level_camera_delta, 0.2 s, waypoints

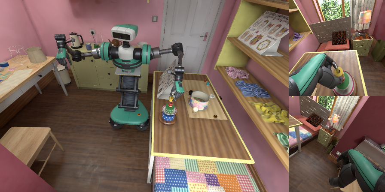R -596 549 1012, 17 99 -1, 3 -1 -100, 39, tips 15 10 125, 15 83 126, 6 44 74, -10 40 66, -21 39 59. L 237 684 797, -37 92 -13, -36 -1 93, 16, tips 15 -25 124, 15 -67 125, 6 -45 62, -10 -42 56, -22 -42 51. Base. Camera 1705, 2 64 77, 100 -3 0

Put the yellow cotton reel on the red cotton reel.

R500500500500500500501t500500500i500501500m500500500r500500500l501500500 L500523500500503500485t501488497i502511498m500500500r500500501l500500500 B500500500
